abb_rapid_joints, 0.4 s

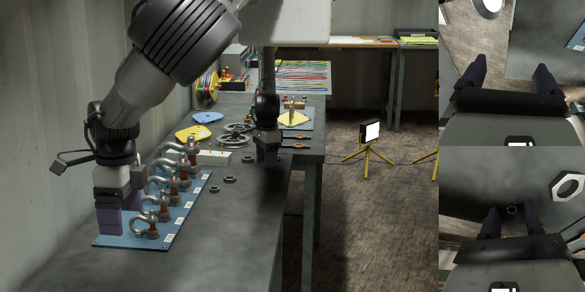R joints 32 71 -121 112 3 -39 66, 83 -399 27, 0 0 -100, 52 -85 0, 45. L joints 18 81 -64 128 51 -62 54, 260 386 189, 0 -1 -100, 0 -100 1, 87. Torso joints 762. Base. Camera -77 1221 597, 18 -94 -31, -98 -18 -2
T_ROB_R: MoveAbsJ [31.6,70.5,-121.1,112.3,3.1,-38.6,65.9], vmax, fine, tool0;
T_ROB_R: g_MoveTo 44.9;
T_ROB_L: MoveAbsJ [18.0,81.1,-64.3,128.2,51.2,-61.7,54.3], vmax, fine, tool0;
T_ROB_L: g_MoveTo 87.1;
Set_torso [761.7];
Set_base [0.0,0.0,0.0];

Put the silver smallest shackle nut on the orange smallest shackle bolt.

T_ROB_R: MoveAbsJ [32.4,68.6,-123.0,110.1,2.0,-37.9,68.4], vmax, fine, tool0;
T_ROB_L: MoveAbsJ [18.1,81.3,-64.2,128.4,51.4,-61.8,54.3], vmax, fine, tool0;
Set_torso [759.8];
Set_base [0.0,-0.2,0.0];
